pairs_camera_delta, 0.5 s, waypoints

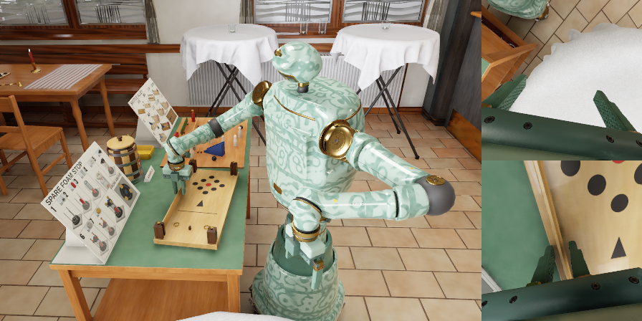R -259 130 1540, 2 86 51, 99 6 -14, 24. L 164 289 971, 2 86 51, 45 45 -78, 110. Base. Camera 942, -2 -86 -51

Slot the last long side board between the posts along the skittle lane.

R: position x=-4 y=-79 z=+11 rotation rx=-0.1 ry=-0.9 rz=-0.2 | L: position x=+0 y=+0 z=+0 | base forward=+0 left=+0 turn_left=+0.0
